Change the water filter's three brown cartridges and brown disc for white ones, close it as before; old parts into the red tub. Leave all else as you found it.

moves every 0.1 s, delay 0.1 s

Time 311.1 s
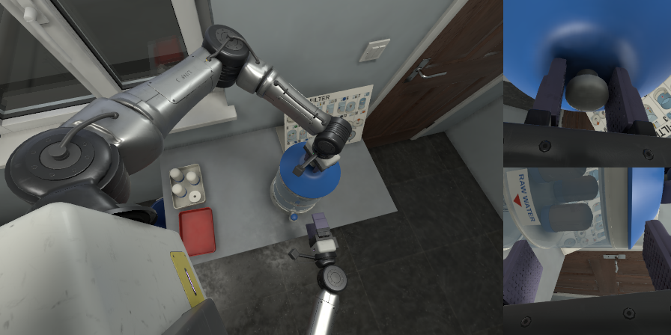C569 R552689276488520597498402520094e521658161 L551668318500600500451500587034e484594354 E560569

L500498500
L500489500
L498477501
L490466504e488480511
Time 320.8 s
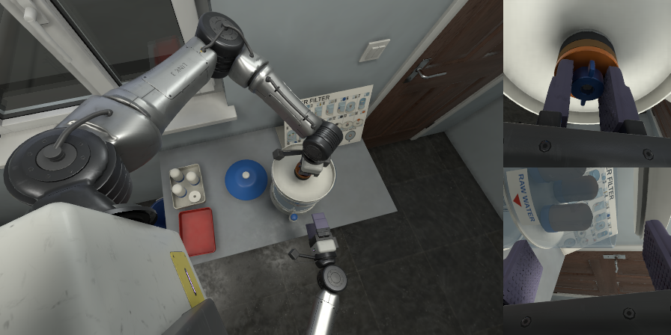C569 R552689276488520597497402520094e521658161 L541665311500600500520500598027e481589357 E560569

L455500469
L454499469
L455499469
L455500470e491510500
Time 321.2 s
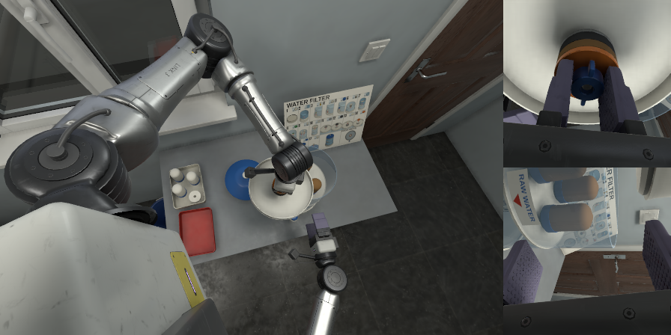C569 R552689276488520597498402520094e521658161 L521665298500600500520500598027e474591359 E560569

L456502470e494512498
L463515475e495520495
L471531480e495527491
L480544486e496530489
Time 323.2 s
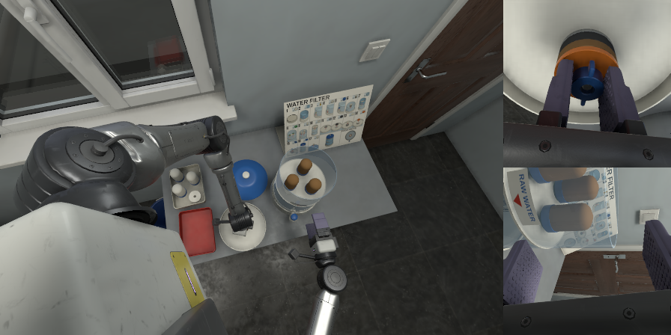C569 R552689276488520597498402520094e521658161 L489745277500600500520500598027e468639329 E560569

Le500501498
hold
L500500500
hold
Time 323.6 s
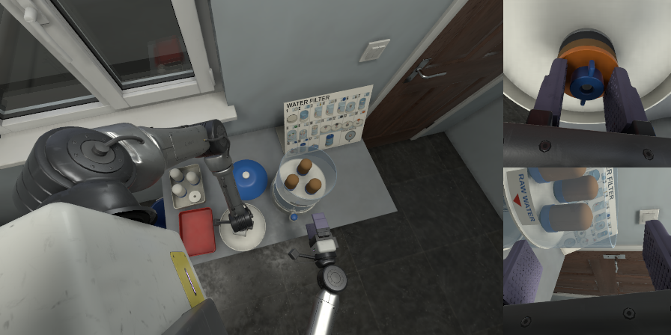C569 R552689276488520597497402520094e521658161 L489747277500600500520500598041e468640327 E560569

hold
hold
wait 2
L500490500
L501477501500501500506
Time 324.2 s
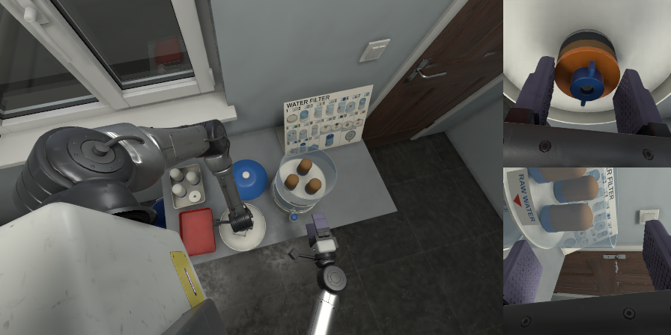C569 R552689276488520597498402520094e521658161 L489747277500600500520500598056e468640327 E560569

L503463503500505500500e504481522
L506454505500511500500e509474526
L512451508500521500500e518468526
L516451511500530500500e518466524
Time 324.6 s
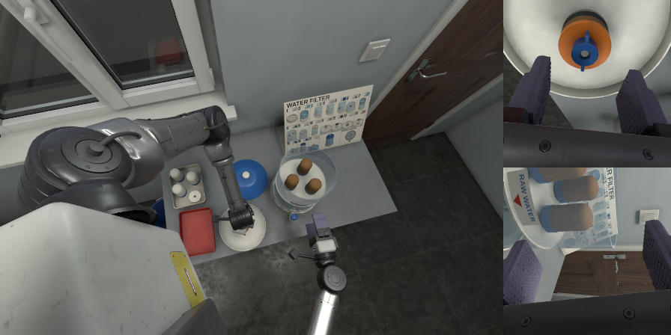C569 R552689276488520597498402520094e521658161 L490733278500600500528500596062e469632336 E560569

L519451513500535500500e517465523
L519451513500538501500e514465521
L520451514500538501500e513463519
L520452513500537500500e510463518
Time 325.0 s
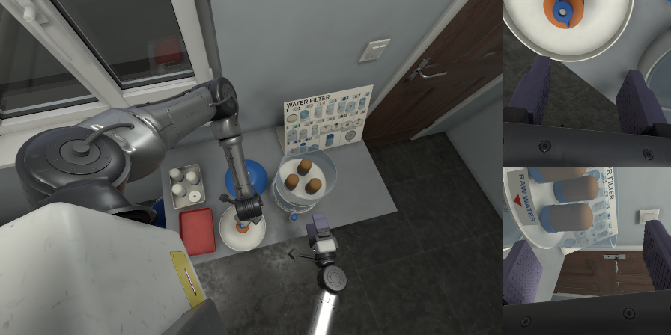C569 R552689276488520597498402520094e521658161 L498712283500600500570500571062e476617346 E560569

L521452514500538500500e510462517
L520453514500538500500e507463515
L524455517500539500500e507461513
L527461521500540500500e509459510
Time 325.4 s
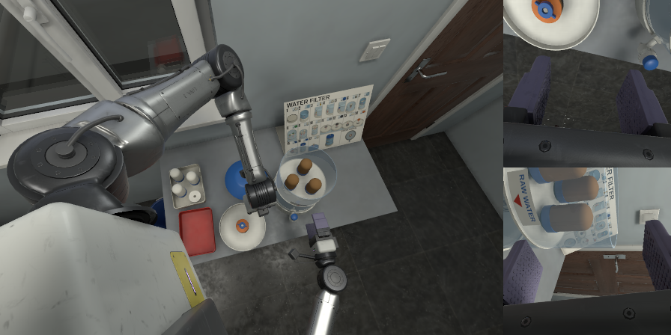C569 R552688276488520597498402520094e521658161 L507691289500600500597500523062e480601353 E560569

L533474527500540500500e506468507
R500500502500499500500 L538487533500539500500e507474504
R499500510500496500500 L539496536500539500500e507483501
R499501521501492500500 L540498537500538500500e507489499
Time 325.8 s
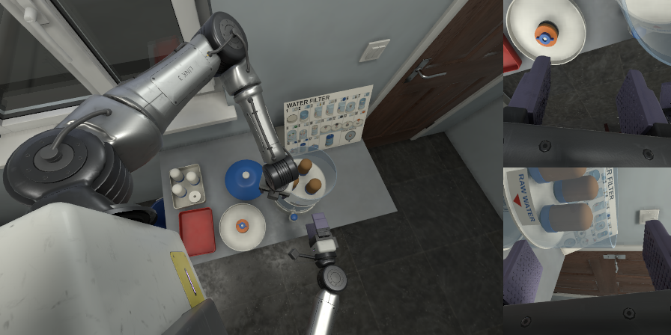C569 R552689276488520597497402520094e521658161 L520679300500600500594500465062e483587356 E560569

R496507530501492500500 L540500538501537500500e510491497
R494514533500494500500 L540500537500537500500e514490495
R494517526 L540500537500538500500e517490493
R496516517 L539502536500538499500
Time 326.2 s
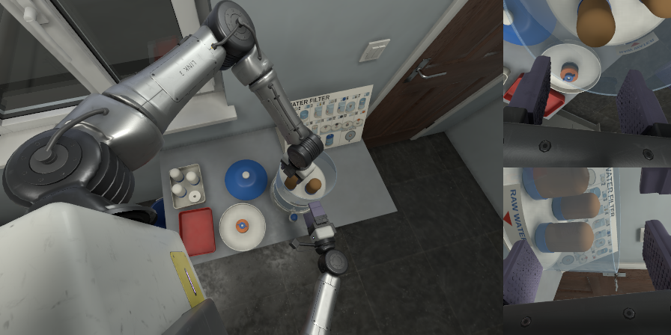C569 R551692287478519596495402518094e524658175 L538679316499600500561500421062e487582355 E560569

R498516507 L534513530500542499500
R499514502 L526525524500543500500
R500509499 L515529513500534500500
L505526505501523499500
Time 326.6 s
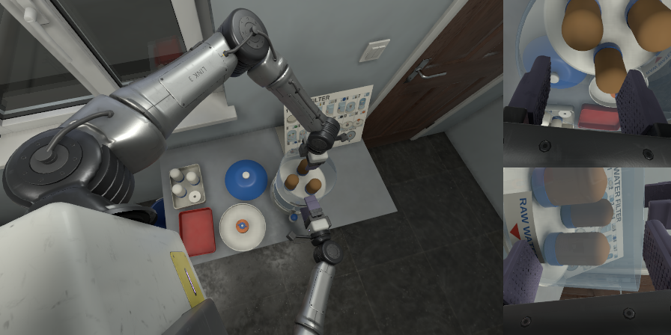C569 R550698292477518596496402518094e523657182 L553684329500600499507499400062e494585351 E560569

L498517500501512500500
L498506499500504500500
hold
hold
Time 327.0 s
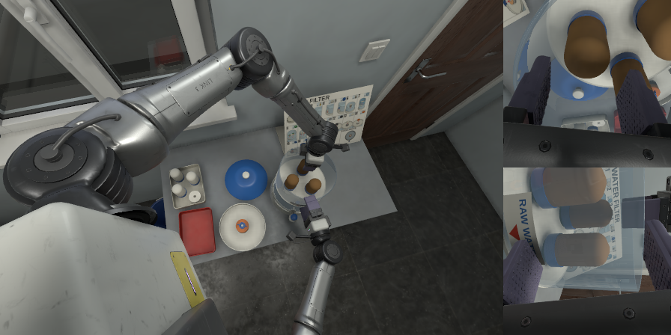C569 R550698292477517596496401517094e523657183 L554691330500600500485500401062e496590348 E560569

L500510500500499500500
L500520500e506512492
L499525499500499500500
L499522500500499500473
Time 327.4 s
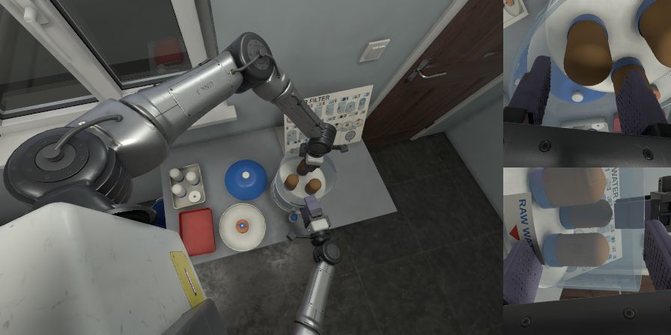C569 R550698292477517596496401517094e523657183 L554695330500600500486500401062e497593346 E560569

L499513500
L500504499
hold
hold
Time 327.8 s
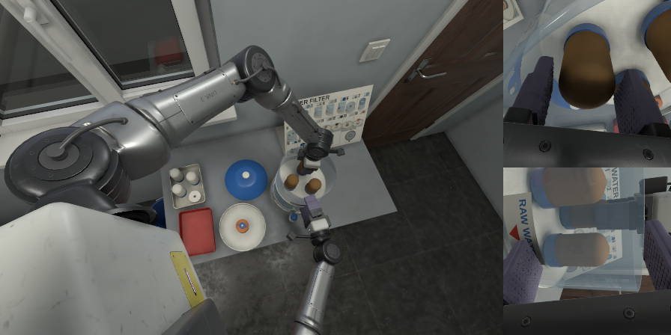C569 R550698292477517596496401517094e523657183 L554701330500600500487500401053e498597344 E560569

hold
L499500500500499500500
L499501500500495500500
L499502500500490500500
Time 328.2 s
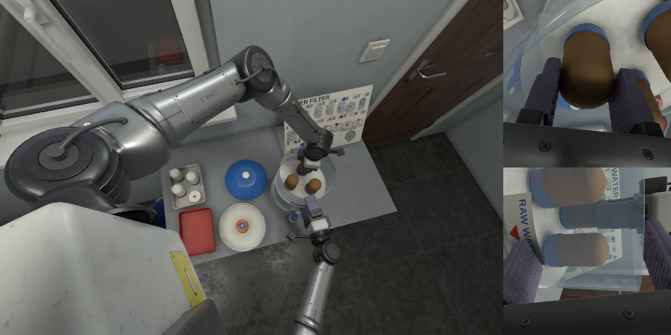C569 R550698292477517596496401517094e523657183 L554701330500600500487500401046e498597344 E560569

L499502500500479500500
L499502500500468500500
L499502500500455500500e501500500
L499501500500445500500
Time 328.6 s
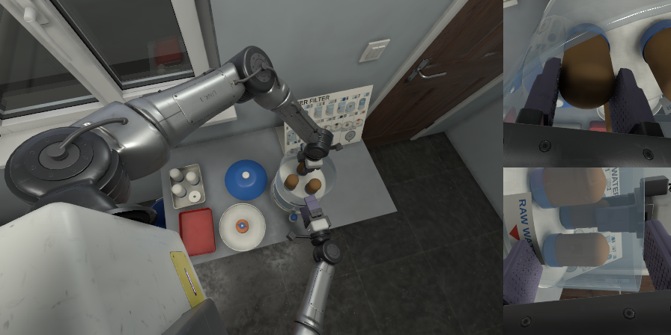C569 R550698292477517596496401517094e523657183 L554701330500600500515500401046e497598344 E560569

L499501500500440500500
L499501500500439500500e499501500
L499500499500440500500
L499500499500440500500
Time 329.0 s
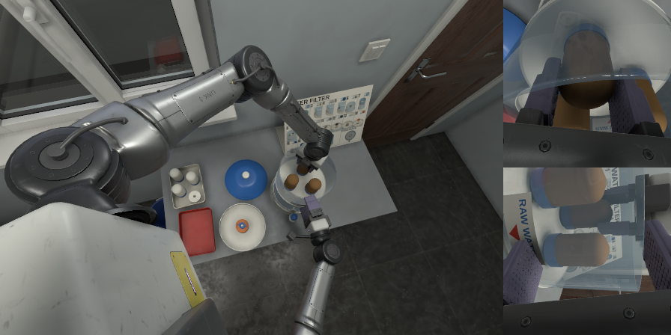C569 R550698292477517596496401517094e523657183 L554701330500600500584500445046e497598345 E560569

L499500499500440500500e499502500
L500500499500440501500
L500500499500440501500
L499500499500440500500e499501501
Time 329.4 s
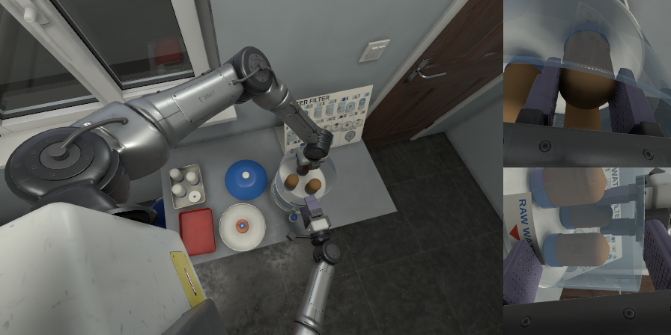C569 R550698292477517596496401517094e523657183 L554701330500600500595500531046e496599345 E560569

L500500500500441500500
L500500500500440500500
L500500500500440500500e498502500
L500500500499440500500
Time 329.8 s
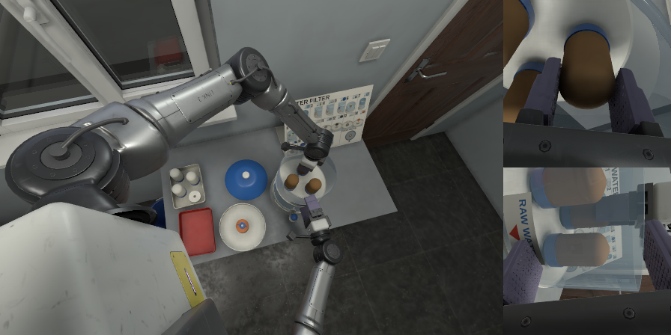C569 R550698292477517596496401517094e523657183 L554701330500600501536499593046e495600345 E560569

L500500500500440500500e498502500
L500500500500440500500
L500500500500440500500e499502500
L500500500500440500500
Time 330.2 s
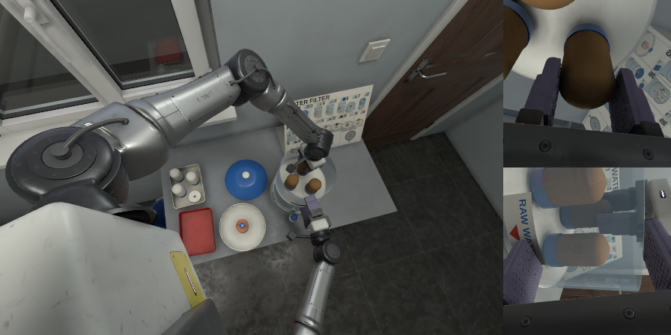C569 R550698292477517596496401517094e523657183 L554701330500600500451500587046e494601345 E560569

L500500500500440500500
L500500500500440500500e495502501
L500500500500440500500
L500500500500440500500e498503500
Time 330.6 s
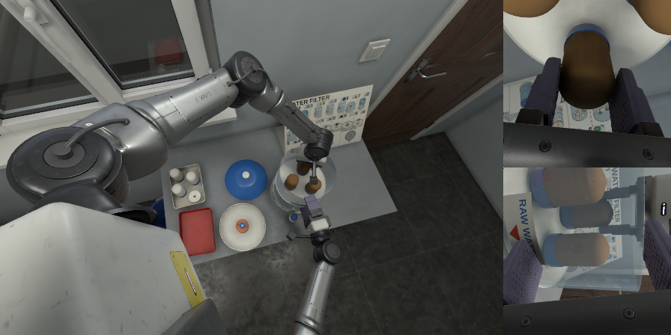C569 R550698292477517596496401517094e523657183 L554701330500600500401500516046e493602345 E560569

L499500500500440500500
L499500500500444500500
L499500500500461500500e499503500
L499500500500479500500
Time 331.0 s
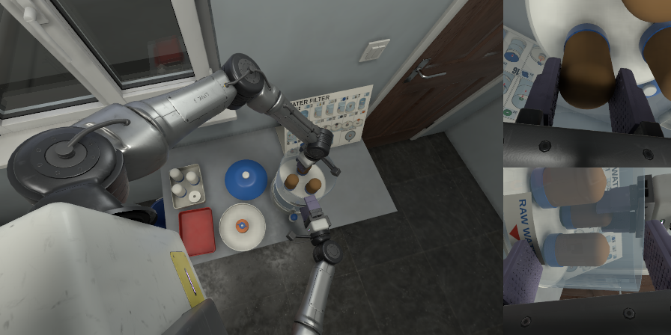C569 R550698292477517596496401517094e523657183 L554701330500600500424500435046e491604345 E560569

L499500500500488500500
L499500500500490500500
L499500500500490500500
L499500500500490500500
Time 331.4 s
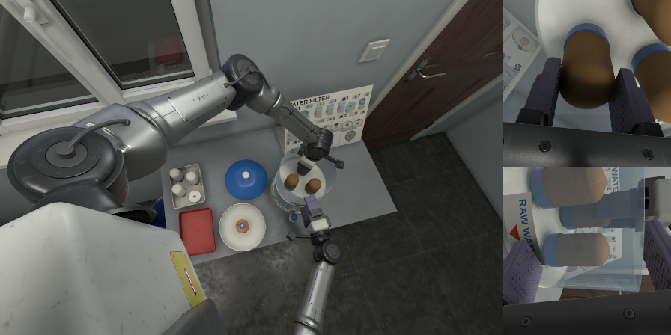C569 R550698292477517596496401517094e523657183 L554701330500600500442500418046e491605345 E560569

L500501498500490500500e496507499
L500500497500491500500e483523497
L501500497500491500500e474539491
L500500498500490499500e473544486
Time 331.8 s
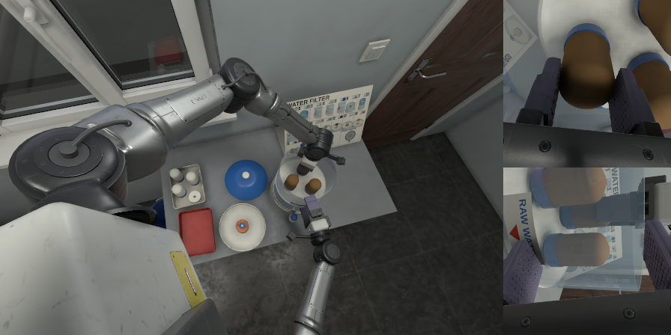C569 R550698292477517596496401517094e523657183 L554701330500600500455500411046e488609345 E560569

L501500498500490499500e477540482
L501500499500489499500e481538478
L501500499500487499500e483541470
L501500499500484499500e486541463
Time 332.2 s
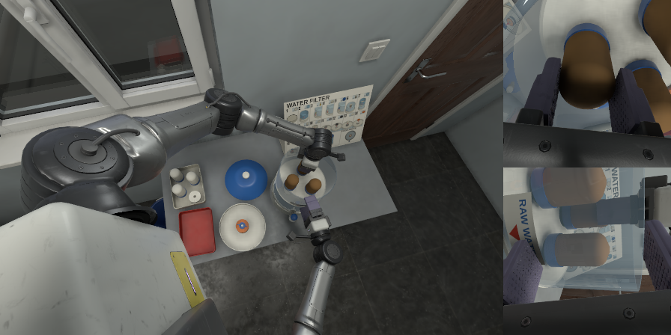C569 R550698292477517596496401517094e523657183 L554701330500600500469500405046e478626338 E560569

L501500499500483499500e491537459
L501500500500483499500e496532458
L500500500500483499500e501527457
L500500500500483499500e504522458
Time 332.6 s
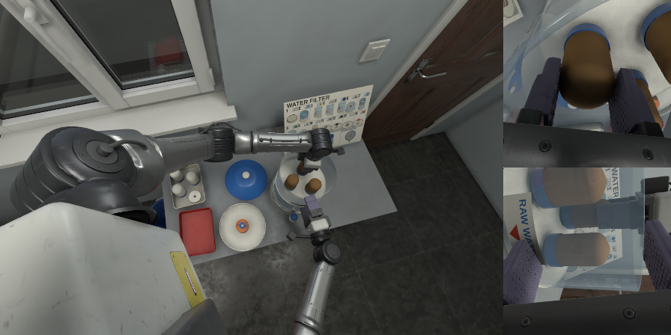C569 R550698292477517596496401517094e523657183 L554701330500600500493500400046e474642321 E560569

L500500500500485500500e507516462
L500500500500491500500
hold
hold
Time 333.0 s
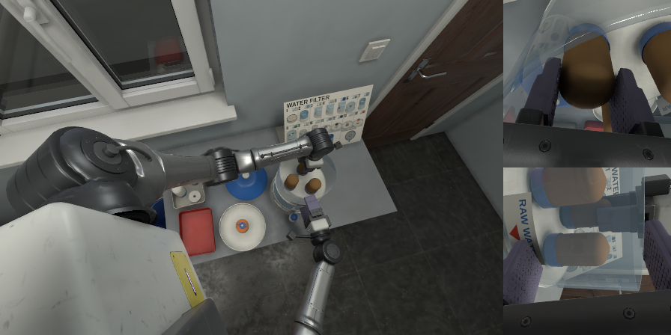C569 R550698292477517596496402517094e523657183 L554701330500600500513500401046e476648308 E560569

L500500499500500500510
hold
hold
hold
hold
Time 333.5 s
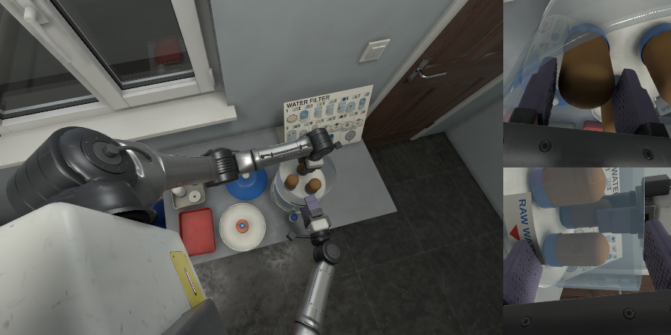C569 R550698292477517596496401517094e523657183 L554701330500600500513500401056e476648307 E560569

L499501500500515500500
L499500500500540500500
L499500500500556500500
L500500500500560500500
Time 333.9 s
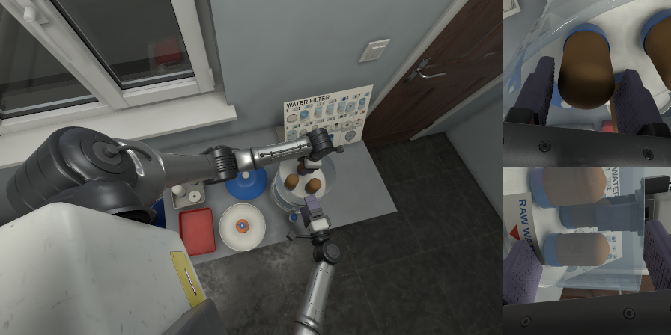C569 R550698292477517596496402517094e523657183 L554701330500600500486500401056e475648310 E560569

L500500500500560500500
L500500500500560500500e497488523
L500500500500561500500
L499500500499560500500
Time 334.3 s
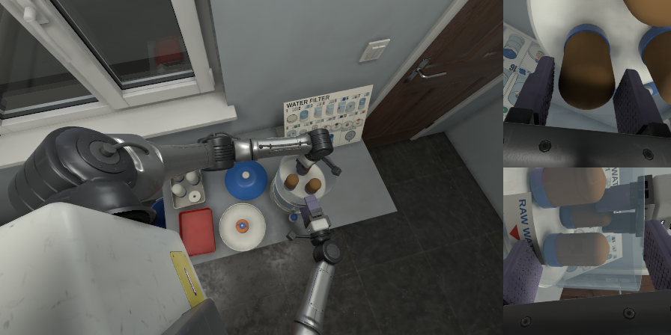C569 R550698292477517596496401517094e523657183 L554701330500600501414500449056e474643319 E560569

L499500499499560500500
L500500500500561500500
L500500500500561500500
L500500500500560500500e503486516
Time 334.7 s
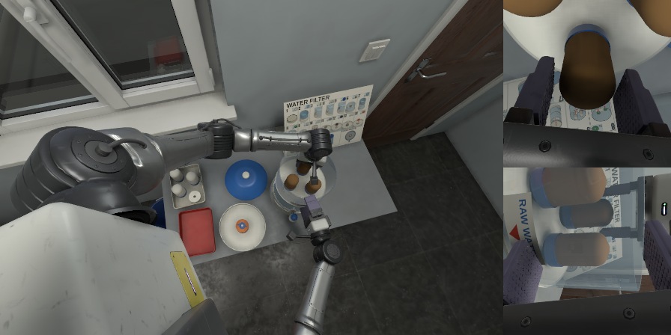C569 R550698292477517596496401517094e523657183 L554701330500600500407500536056e474638326 E560569

L499501500500560500500
L499500500500561500500
L499500500500560501500
L500500499500560501500
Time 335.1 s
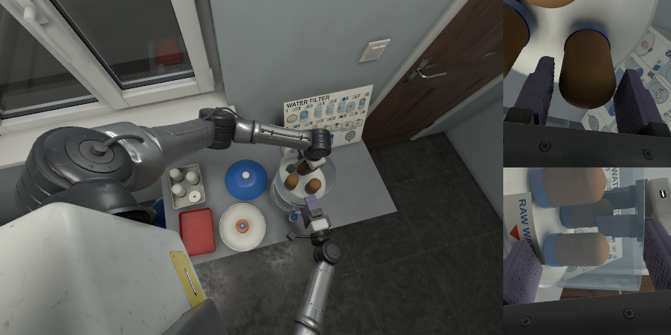C569 R550698292477517596496401517094e523657183 L554701330500600500470500595056e475633333 E560569

L500500499499561500500
L499500500499560500500
L500500500500560500500
L500500500500561500500e506487509
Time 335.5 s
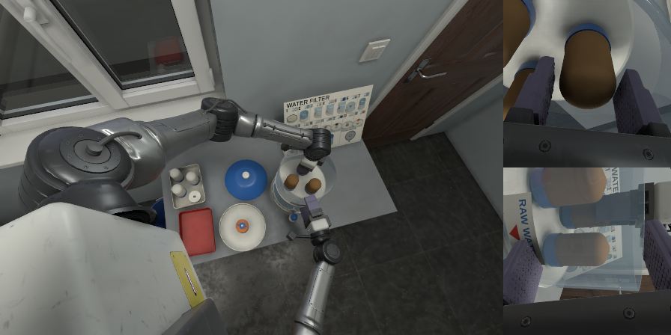C569 R550698292477517596496401517094e523657183 L554701330500600500555500583056e477628337 E560569

L500500500500561500500
L499500500500560500500
L499500499500560500500
L500500500500561500500
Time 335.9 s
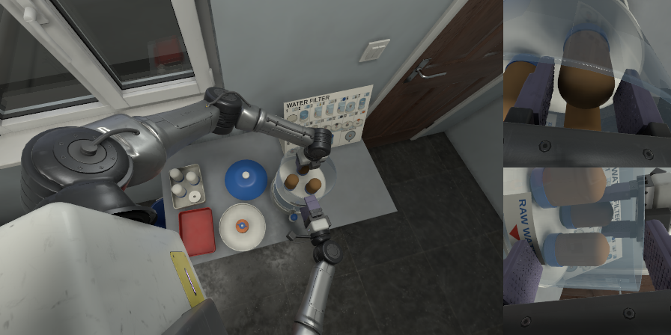C569 R550698292477517596496401517094e523657183 L554701330500600500600500508056e479623340 E560569

L500500500500561500500
L500500499500561500500
L499501499500561500500
L500500500500560500479e506489505
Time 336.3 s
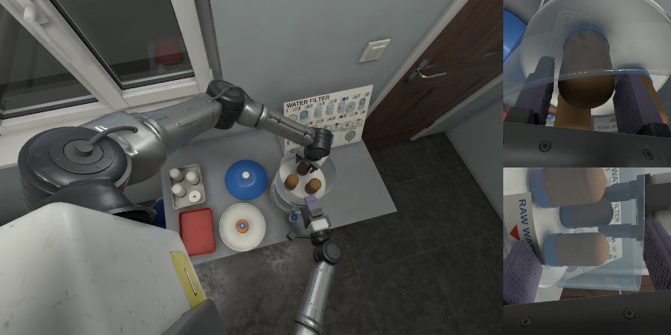C569 R550698292477517596496401517094e523657183 L554701330500600500568500427056e481619342 E560569

L499500500500544500500
L500500500500521500500
hold
L500500500
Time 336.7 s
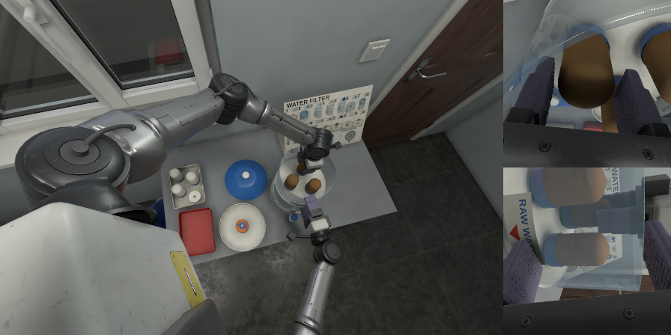C569 R550698292477517596496401517094e523657183 L554701330500600500512500401052e483616343 E560569

hold
hold
L500500499500484500500
L500500499500460500500
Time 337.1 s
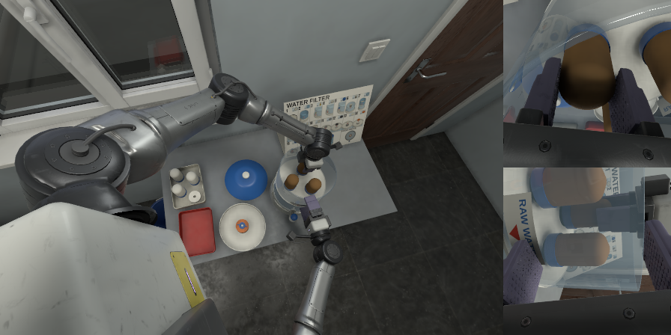C569 R550698292477517596496401517094e523657183 L554701330500600500514500401046e483616343 E560569

L500500499500445500500
L500500499500440500500
L500500499500439500500
L500500499500439500500e496507496
